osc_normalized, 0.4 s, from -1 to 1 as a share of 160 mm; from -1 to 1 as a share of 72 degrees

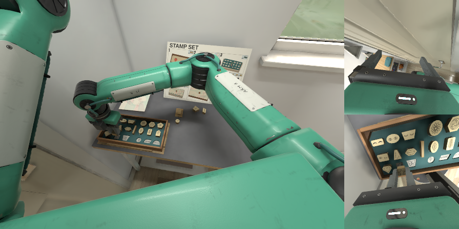R 447 173 71, -1 0 -100, -38 -92 0, 22. L 238 298 767, -38 76 -53, 68 -15 -72, 110. Base. Head -12 52. Camera 128 -14 539, 60 -13 -79, -21 -98 0

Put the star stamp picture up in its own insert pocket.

[0.003, 0.048, -0.065, -0.001, -0.003, 0.009, 0.71, 0.001, -0.004, 0.001, 0.000, 0.000, 0.000, -1.00, 0.000, 0.000, 0.000, 0.000, 0.000]
